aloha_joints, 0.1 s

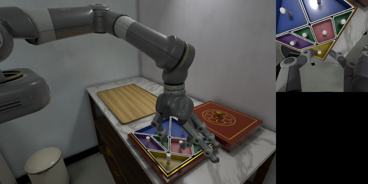R joints -15 80 -74 116 66 82 -43, 425 -323 907, 2 -4 -100, 18 -98 5, 44, tips 0 -35 176, 30 123 159, 0 33 178, -30 124 157. Torso joints 867. Camera 86 -511 1241, 64 67 -38, 70 -71 -5
[-0.262, 1.395, -1.288, 2.025, 1.155, 1.425, -0.759, 0.29, 0.000, -0.035, 0.176, 0.030, 0.123, 0.159, 0.000, 0.033, 0.178, -0.030, 0.124, 0.157, 0.867]

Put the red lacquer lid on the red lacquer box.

[-0.256, 1.413, -1.299, 1.921, 1.142, 1.450, -0.684, 0.29, 0.000, -0.036, 0.176, 0.030, 0.125, 0.157, 0.000, 0.033, 0.178, -0.030, 0.125, 0.157, 0.867]
